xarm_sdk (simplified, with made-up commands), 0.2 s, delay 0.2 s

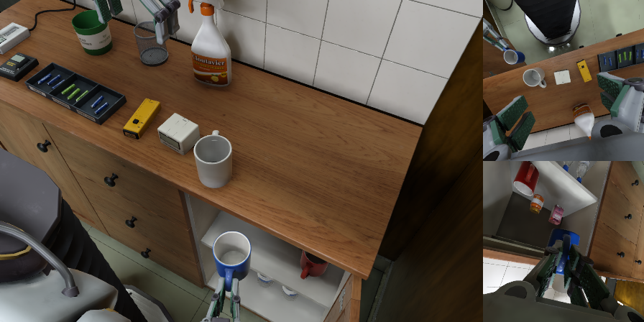R 285 -328 747, 85 37 -37, -40 92 -1, 14. L 507 -35 1132, 0 0 -100, 0 100 0, 112. Camera 68 -484 1528, 53 30 -79, 48 -88 -1
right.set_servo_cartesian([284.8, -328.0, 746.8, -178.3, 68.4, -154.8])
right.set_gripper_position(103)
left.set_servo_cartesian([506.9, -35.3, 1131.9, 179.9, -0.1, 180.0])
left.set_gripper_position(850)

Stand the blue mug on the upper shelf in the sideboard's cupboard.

right.set_servo_cartesian([333.6, -323.6, 651.2, -178.7, 68.5, -164.9])
right.set_gripper_position(0)
left.set_servo_cartesian([506.5, -34.9, 1132.1, 179.9, -0.1, 180.0])
